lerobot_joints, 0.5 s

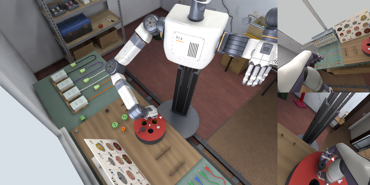R joints 48 30 -72 89 90 -92 -103, 394 -101 102, 1 0 -100, -92 40 0, 24, tips 15 24 124, 24 64 125, 6 64 126, -10 40 66, -21 39 60. L joints 129 88 -58 143 119 -110 60, 251 301 568, 0 0 -100, -100 0 0, 96, tips 15 12 123, 21 -106 124, 4 -106 125, -13 -107 122, -28 -104 102. Torso joints 825. Base. Camera 908 165 1177, -49 -32 -81, -46 89 -7
{"right_j1.pos": 47.5, "right_j2.pos": 30.0, "right_j3.pos": -72.1, "right_j4.pos": 88.6, "right_j5.pos": 90.0, "right_j6.pos": -91.9, "right_j7.pos": -103.5, "right_grip.pos": 25, "right_thumb_x.pos": 15.3, "right_thumb_y.pos": 24.5, "right_thumb_z.pos": 124.5, "right_index_x.pos": 24.0, "right_index_y.pos": 63.6, "right_index_z.pos": 125.5, "right_middle_x.pos": 6.2, "right_middle_y.pos": 63.6, "right_middle_z.pos": 125.5, "right_ring_x.pos": -10.0, "right_ring_y.pos": 40.3, "right_ring_z.pos": 65.8, "right_little_x.pos": -21.1, "right_little_y.pos": 38.9, "right_little_z.pos": 59.7, "left_j1.pos": 128.9, "left_j2.pos": 88.0, "left_j3.pos": -57.5, "left_j4.pos": 143.0, "left_j5.pos": 118.7, "left_j6.pos": -109.8, "left_j7.pos": 60.1, "left_grip.pos": 100, "left_thumb_x.pos": 15.1, "left_thumb_y.pos": 12.0, "left_thumb_z.pos": 123.1, "left_index_x.pos": 21.1, "left_index_y.pos": -105.7, "left_index_z.pos": 124.2, "left_middle_x.pos": 4.0, "left_middle_y.pos": -106.2, "left_middle_z.pos": 125.3, "left_ring_x.pos": -12.5, "left_ring_y.pos": -106.9, "left_ring_z.pos": 121.5, "left_little_x.pos": -28.1, "left_little_y.pos": -104.4, "left_little_z.pos": 102.2, "t1.pos": 824.8, "forward.pos": 0.0, "left.pos": 0.0, "turn_left.pos": 0.0}

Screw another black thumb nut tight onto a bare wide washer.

{"right_j1.pos": 47.8, "right_j2.pos": 29.6, "right_j3.pos": -72.4, "right_j4.pos": 88.2, "right_j5.pos": 90.2, "right_j6.pos": -92.7, "right_j7.pos": -104.3, "right_grip.pos": 6, "right_thumb_x.pos": 16.1, "right_thumb_y.pos": 34.7, "right_thumb_z.pos": 122.7, "right_index_x.pos": 23.6, "right_index_y.pos": 57.0, "right_index_z.pos": 124.6, "right_middle_x.pos": 6.3, "right_middle_y.pos": 55.9, "right_middle_z.pos": 124.0, "right_ring_x.pos": -10.0, "right_ring_y.pos": 40.3, "right_ring_z.pos": 64.8, "right_little_x.pos": -20.6, "right_little_y.pos": 39.3, "right_little_z.pos": 58.9, "left_j1.pos": 128.9, "left_j2.pos": 88.1, "left_j3.pos": -57.5, "left_j4.pos": 143.0, "left_j5.pos": 118.7, "left_j6.pos": -109.8, "left_j7.pos": 60.1, "left_grip.pos": 100, "left_thumb_x.pos": 15.1, "left_thumb_y.pos": 12.0, "left_thumb_z.pos": 123.1, "left_index_x.pos": 21.1, "left_index_y.pos": -105.7, "left_index_z.pos": 124.2, "left_middle_x.pos": 4.0, "left_middle_y.pos": -106.2, "left_middle_z.pos": 125.3, "left_ring_x.pos": -12.5, "left_ring_y.pos": -106.9, "left_ring_z.pos": 121.5, "left_little_x.pos": -28.1, "left_little_y.pos": -104.4, "left_little_z.pos": 102.2, "t1.pos": 824.8, "forward.pos": 0.0, "left.pos": 0.0, "turn_left.pos": 0.0}
